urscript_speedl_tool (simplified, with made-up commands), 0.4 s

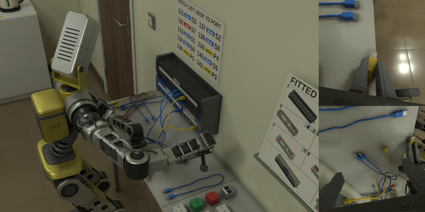R 125 1059 1130, -22 85 48, -90 0 -43, 100. L -67 1220 1199, 26 71 -66, -96 14 -24, 14. Base. Camera 1245, 0 57 82, 100 0 0

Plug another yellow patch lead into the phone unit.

right: speedl(in_tool([0.000, 0.000, 0.000, 0.00, 0.00, 0.00]), a=5)
right: rq_move(23)
left: speedl(in_tool([0.054, -0.013, -0.072, -0.10, 0.03, 0.13]), a=5)
left: rq_move(255)
set_base([0.000, 0.000, 0.000])
